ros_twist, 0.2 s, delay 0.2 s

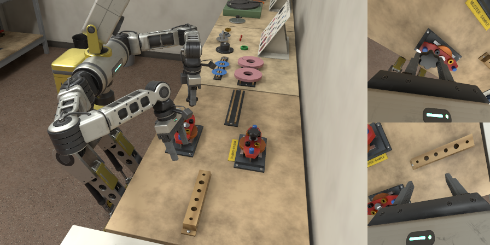R 415 -292 953, 34 -7 -94, -19 -98 1, 80. L 401 28 956, 0 1 -100, 35 -94 0, 44. Base. Camera 582 -1145 1639, -15 82 -56, 98 18 1

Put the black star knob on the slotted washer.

right_twist: {linear: {x: 0.000, y: 0.000, z: 0.000}, angular: {x: 0.00, y: 0.00, z: 0.00}}
right_gripper: {position: 0.080}
left_twist: {linear: {x: -0.020, y: -0.090, z: -0.079}, angular: {x: -0.01, y: 0.00, z: 0.31}}
left_gripper: {position: 0.033}
cmd_vel: {linear: {x: 0.000, y: 0.000}, angular: {z: 0.00}}
